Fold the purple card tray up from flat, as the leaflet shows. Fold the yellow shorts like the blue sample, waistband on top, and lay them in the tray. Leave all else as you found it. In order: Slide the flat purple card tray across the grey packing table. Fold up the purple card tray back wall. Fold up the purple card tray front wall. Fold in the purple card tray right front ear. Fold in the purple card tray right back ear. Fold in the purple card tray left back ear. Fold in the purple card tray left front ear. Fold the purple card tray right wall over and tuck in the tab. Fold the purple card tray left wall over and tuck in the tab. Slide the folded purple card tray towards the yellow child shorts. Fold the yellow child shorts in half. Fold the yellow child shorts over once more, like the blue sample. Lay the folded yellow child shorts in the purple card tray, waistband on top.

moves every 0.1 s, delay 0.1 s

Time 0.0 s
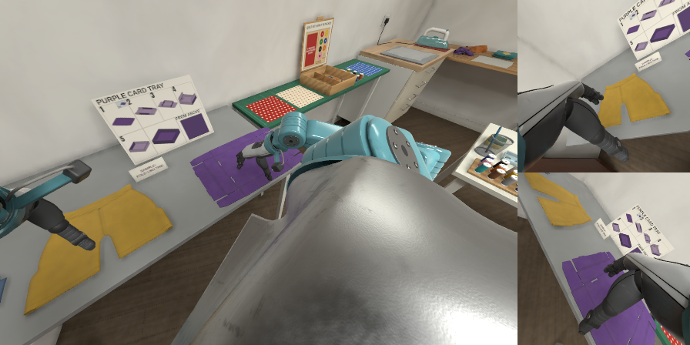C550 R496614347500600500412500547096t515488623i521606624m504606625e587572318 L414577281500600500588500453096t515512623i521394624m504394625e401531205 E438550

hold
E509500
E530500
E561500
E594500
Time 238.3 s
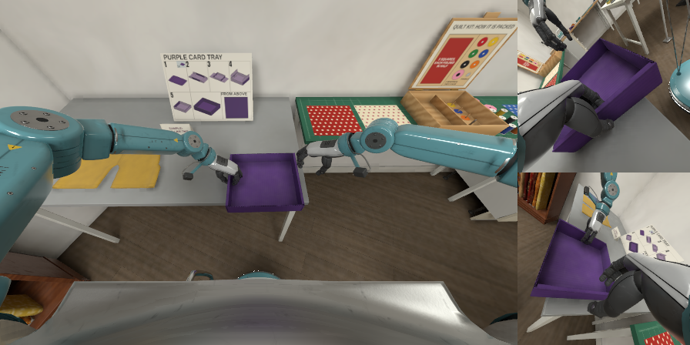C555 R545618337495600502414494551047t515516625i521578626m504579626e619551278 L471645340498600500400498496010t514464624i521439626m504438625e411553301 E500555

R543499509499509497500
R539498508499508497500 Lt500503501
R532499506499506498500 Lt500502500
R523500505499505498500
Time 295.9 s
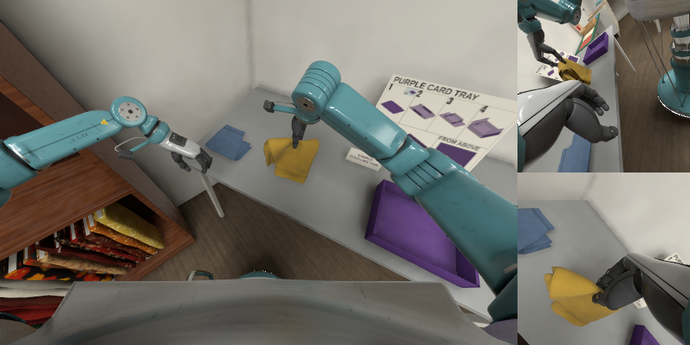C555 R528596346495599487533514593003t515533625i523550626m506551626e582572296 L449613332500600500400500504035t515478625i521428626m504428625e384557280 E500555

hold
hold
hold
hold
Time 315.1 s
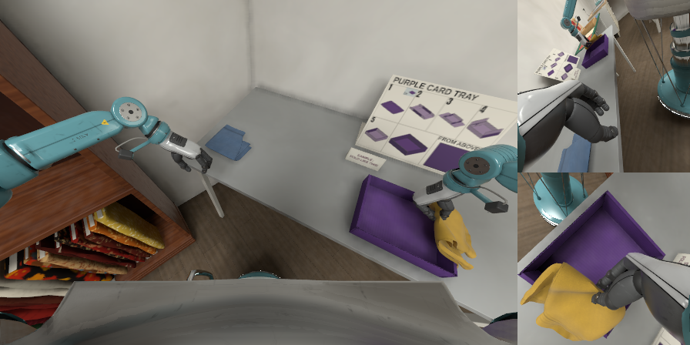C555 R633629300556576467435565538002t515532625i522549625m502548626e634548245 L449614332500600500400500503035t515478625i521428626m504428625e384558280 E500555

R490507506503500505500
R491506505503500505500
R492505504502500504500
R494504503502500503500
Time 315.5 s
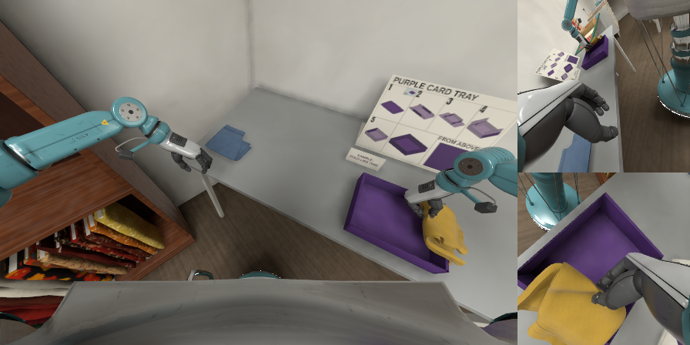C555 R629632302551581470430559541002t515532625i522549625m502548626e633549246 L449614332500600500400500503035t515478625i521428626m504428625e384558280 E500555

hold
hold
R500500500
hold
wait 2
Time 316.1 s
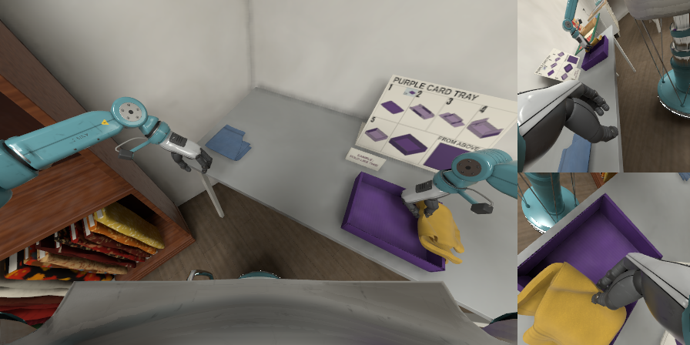C555 R628633303549582471429557541002t515532625i522549625m502548626e633550246 L449614332500600500400500503035t515478625i521428626m504428625e384558280 E500555

hold
Le498492502
Le498483505
Le498479505
Le500477506
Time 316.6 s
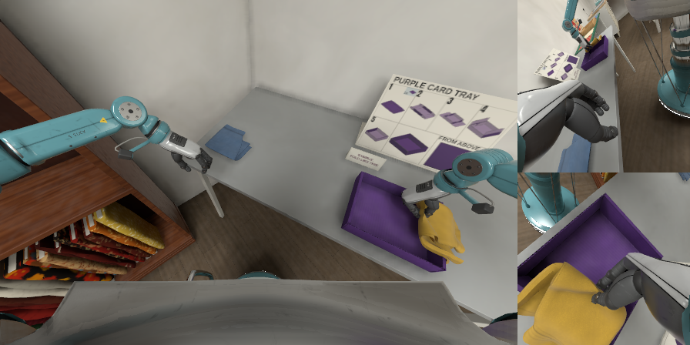C555 R628633302549582471429557541002t515532625i522549625m502548626e633549246 L449613332500600500400500504035t515478625i521428626m504428625e383554281 E500555

Le501477506
Le502478506
Le503479506
Le503479505
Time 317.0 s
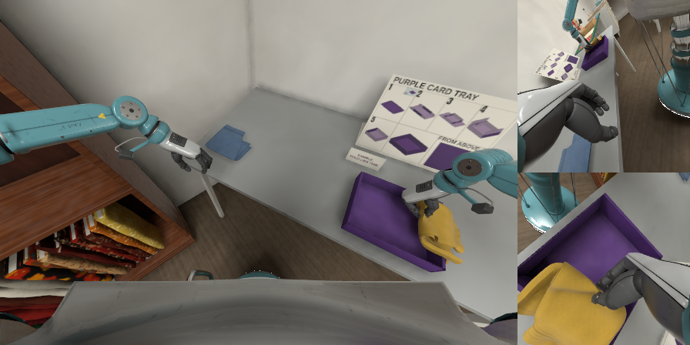C555 R628633303550582471429557541002t515532625i522549625m502548626e633549246 L449613332500600500400500503035t515478625i521428626m504428625e383544283 E500555

Le505477506
Le507477507
Le508479507
Le509480507
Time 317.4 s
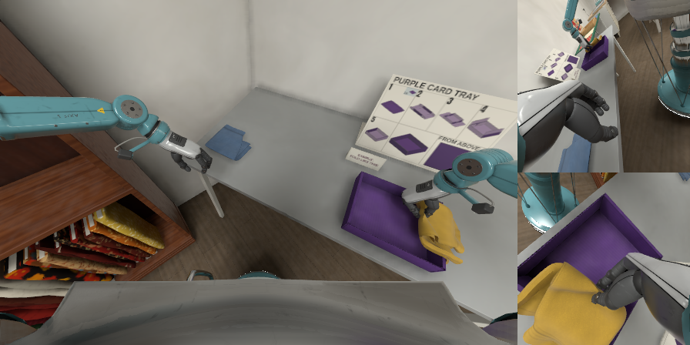C555 R628633303550582471429557541002t515532625i522549625m502548626e633549246 L449613332500600500400500503035t515478625i521428626m504428625e386533286 E500555

Le510480507
Le510481506
L501500500e511482507
L506500499500500499500e508490506
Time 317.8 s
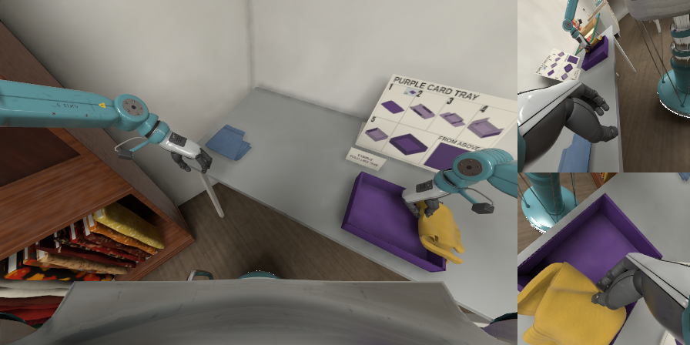C555 R628633303550582471429557541002t515532625i522549625m502548626e633549246 L449614333500600500400500503035t515478625i521428626m504428625e391525289 E500555

L514501497500499499500e505499504
L524502495500498498500e503506503
L533502494500497496500e504510505
L539503493500497495500e507514508
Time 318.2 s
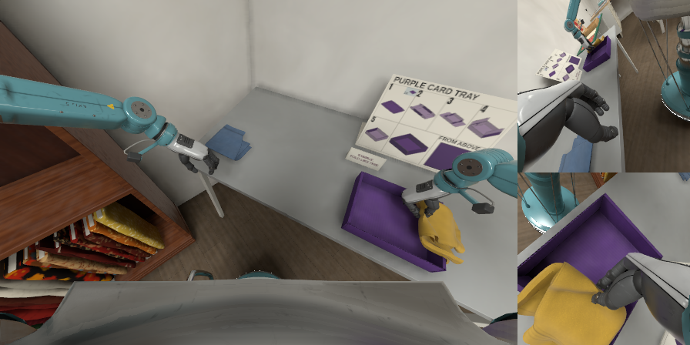C555 R628633303550582471429557541002t515532625i522549625m502548626e633550246 L459614331504600500400504501035t515478625i521428626m504428625e393527291 E500555

L543504492500497495500e512511511
L544504492500496495500
L545503492501496495500
L545503491501497495500
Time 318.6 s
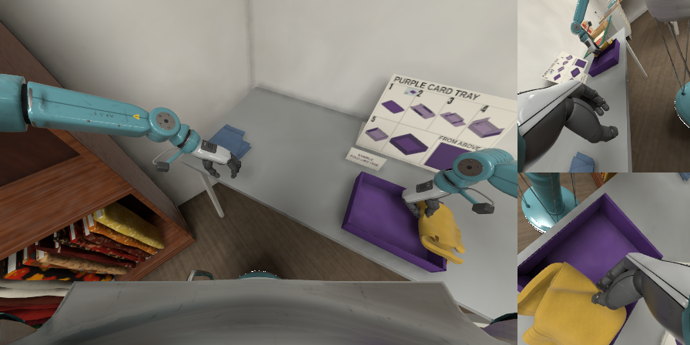C555 R628632302549582471429557541002t515532625i522549625m502548626e633549246 L475615328509600500401509496035t515478625i521428626m504428625e398529295 E500555

L544503491501497495500
L544504492500496495500
L544504491500496494500
L544506493501496494500
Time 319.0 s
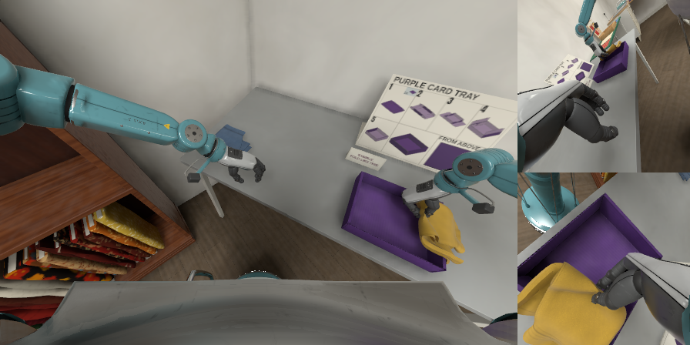C555 R628632302550582471429557541002t515532625i522549625m502548626e633549246 L494617324516599501402516491035t515478625i521428626m504428625e409529301 E500555

L544508495501496494500
L544511496501496494500
L544511496502495493500
L544511496502495493500
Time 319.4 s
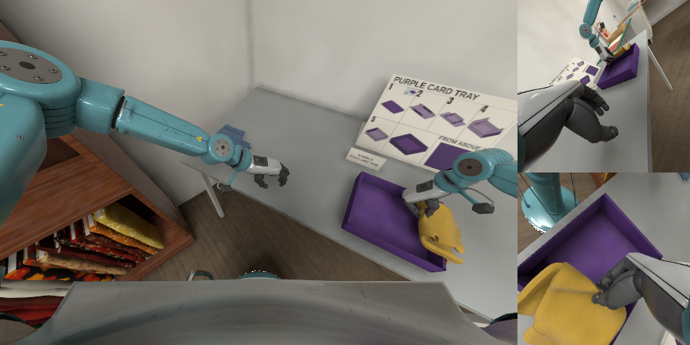C555 R628632302550582471429557541002t515532625i522549625m502548626e633549246 L514620322524597504404525485035t515478625i521428626m504428625e422534306 E500555

L543511496502495493500
L543512496502496494500
L543512496502496494500
L544511496502495493500
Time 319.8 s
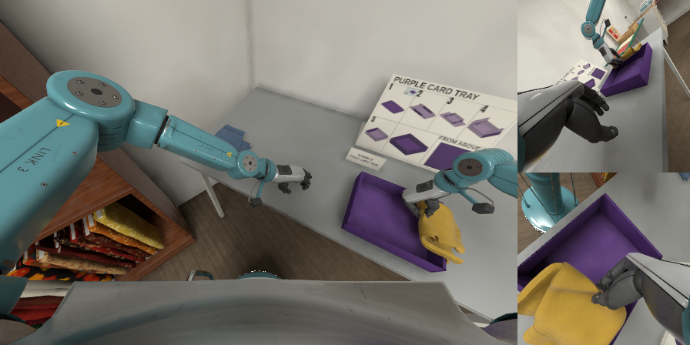C555 R628632302550582471429557541002t515532625i522549625m502548626e633549246 L533625320533594508408534480035t515478625i521428626m504428625e435544308 E500555

L544511496501495493500
L543513497502495494500
L542515497502496494500e527540485
L540516497502496494500e524545480
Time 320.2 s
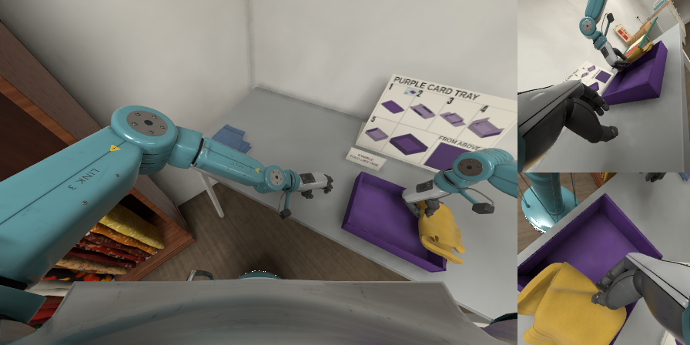C555 R628632302550582471429557541002t515532625i522549625m502548626e633549246 L552630319541591512413542474035t515478625i521428626m504428625e449556305 E500555

L537516498502496495500e523544476
L530514499502496496500e521537477
L523511499502497497500e517529479
L516507499501498498500
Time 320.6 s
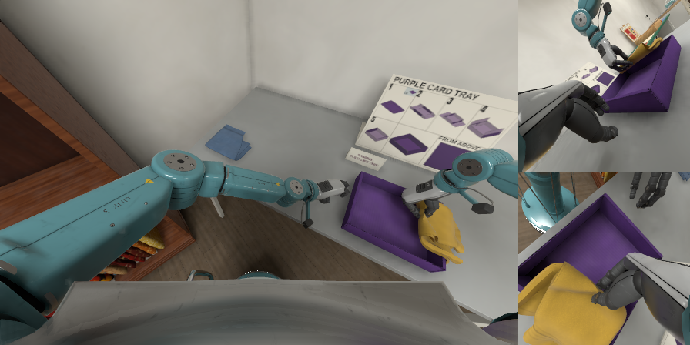C555 R628633303549582471429557541002t515532625i522549625m502548626e633549246 L567637318546587516418549470035t515478625i521428626m504428625e461576294 E500555

L512503498
L510501498
L510501498
L510501498
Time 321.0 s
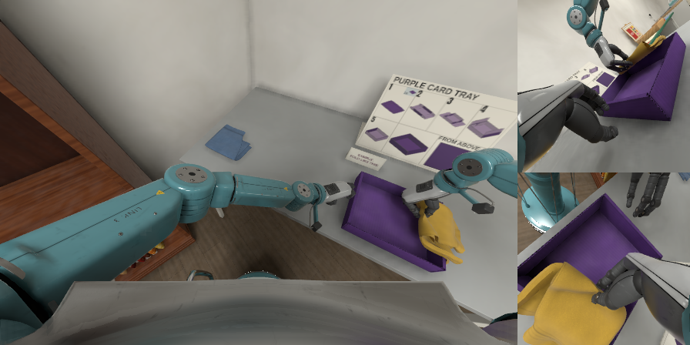C555 R628633303550582471429557541002t515532625i522549625m502548626e633549246 L572638317547587517419550470035t515478625i521428626m504428625e465578292 E500555

L510501498e508507491
L507501499e505507492
Le502503496
hold
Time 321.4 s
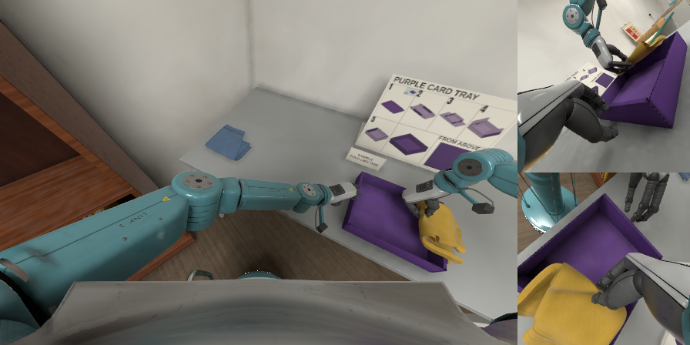C555 R628633303550582471429557541002t515532625i522549625m502548626e633549246 L575638317547587517419550470034t515478625i521429625m504428625e468580289 E500555

L500500499
hold
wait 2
R498500501
R495500503 Li500499500
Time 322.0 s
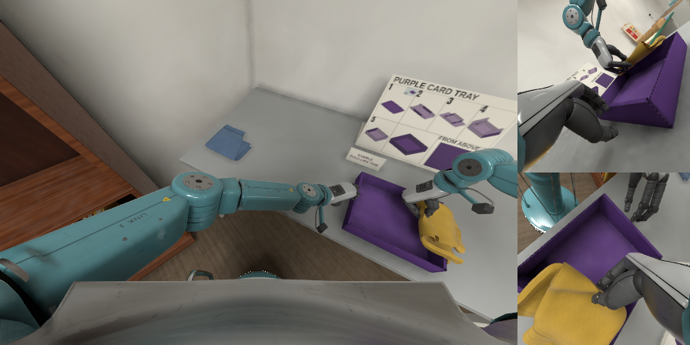C555 R627633303550582471429557541002t515532625i522549625m502548626e633549246 L575638317547587517419550470034t515478625i521429625m504428625e468580288 E500555

R492500504500500501500
R491501505
R490501506501500501500
R489500507501500501500 Li500499500
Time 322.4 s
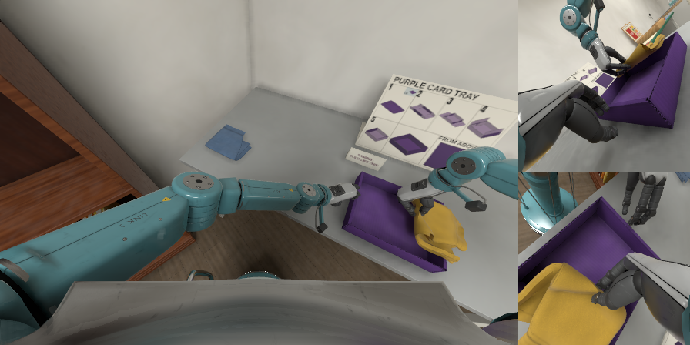C555 R624633304549582471429557541002t515532625i522549625m502548626e633551247 L575638317547587517419550470034t515478625i521429625m504428625e468580288 E500555

R489500507501500502500
R489500507 Li500498500
R489501506501500502500
R489501506502500502500
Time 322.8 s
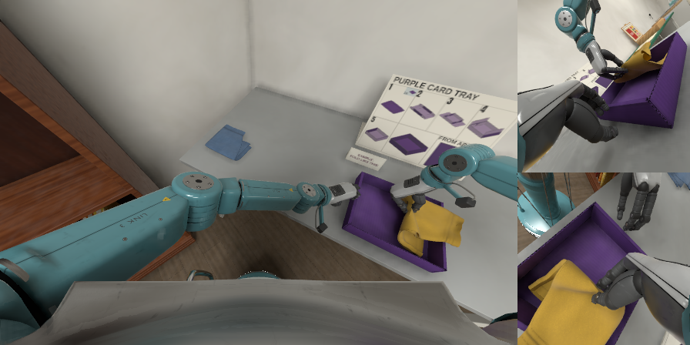C555 R620633307547584472428555542002t515532625i522549625m502548626e632553249 L575638317547587517419550470035t515478625i521428625m504428625e468580288 E500555

R489502506502500502500
R489502506501500503500e499500504 Li501499500
R490502506501500503500
R491501506501500502500 Li501500500
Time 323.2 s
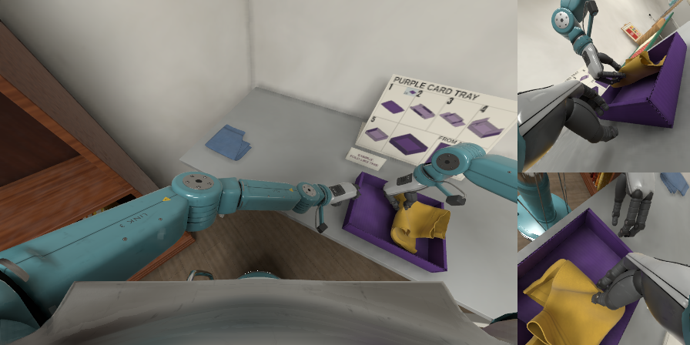C555 R615634310544586474426551543002t515532625i522549625m502548626e631554251 L575638317547587517419550470035t515478625i521427625m504428625e468580288 E500555

R492501504501500502500
R495501503 Li500501500
R497501501501500501500
Li499501500
